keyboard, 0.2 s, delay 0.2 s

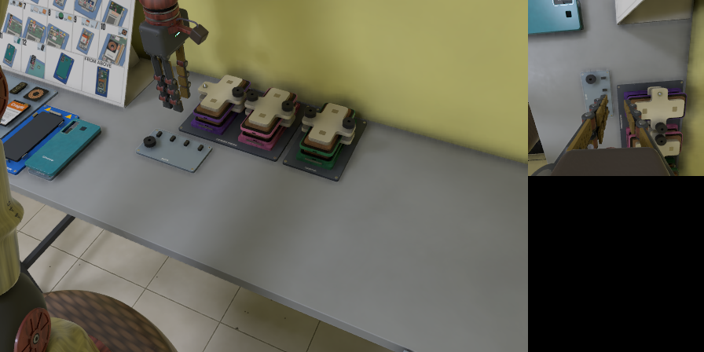R -194 631 823, 1 100 0, 46 0 89, 34. Base. Camera 744, -2 73 68, 100 2 0

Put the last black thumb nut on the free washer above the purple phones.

> a25 f12 s13
